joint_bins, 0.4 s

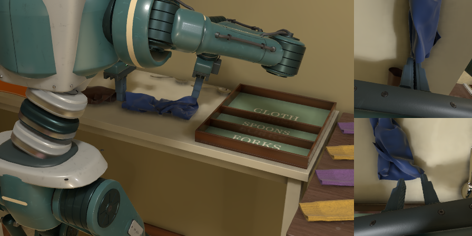R joints 61 49 -76 103 75 -72 -51, 457 -174 65, 8 25 -97, 97 20 13, 30. L joints 70 23 -95 99 71 -81 -15, 400 45 28, -1 0 -100, -100 6 1, 2. Torso joints 376. Base. Camera -886 -650 719, 82 33 -46, 38 -93 1

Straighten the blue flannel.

128 126 127 126 137 122 108 68 128 128 128 128 128 128 128 0 128 128 128 128
